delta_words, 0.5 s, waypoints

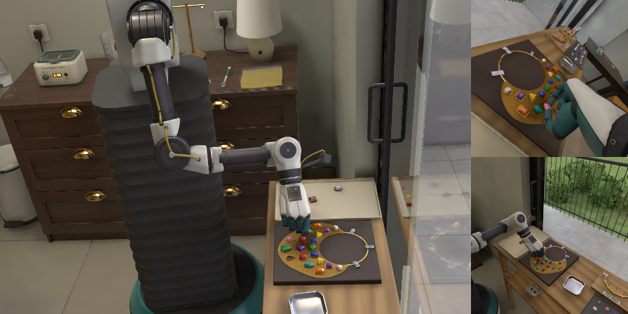R 72 1052 1231, 0 100 0, 9 0 -100, 2, tips 17 33 107, 18 58 108, 7 43 65, -10 40 58, -22 40 53. Base. Camera 1086, -6 54 84, 99 10 0

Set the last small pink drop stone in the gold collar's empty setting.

R left 43 down 6 near 87 ccw 17 close 2t500503498i500495498m500501499r500501499l500500500 B500500500
